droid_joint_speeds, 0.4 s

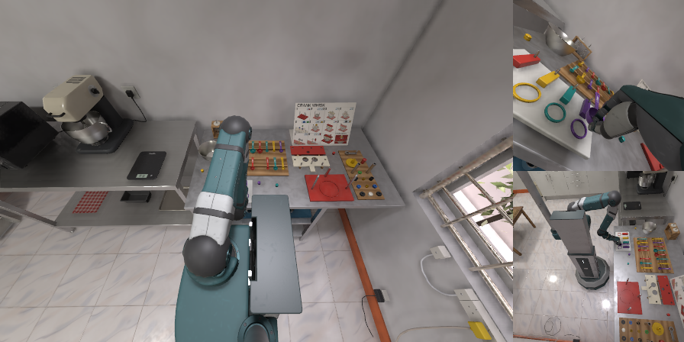R joints 100 65 140 -80 -3, 7 -374 72, -9 -30 -95, -12 -94 31, 0, tips 16 42 124, 18 53 125, 6 44 70. Torso joints 779. Base. Head -90 53. Camera -60 99 922, 0 -60 -80, -100 0 0

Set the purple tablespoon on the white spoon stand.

[0.00, 0.10, -0.09, 0.04, -0.02, 1.00, 0.000, 0.000, 0.000, 0.000, 0.000, 0.000, 0.000, 0.000, 0.000, 0.000, 0.000, 0.000, 0.000, 0.00, 0.00]
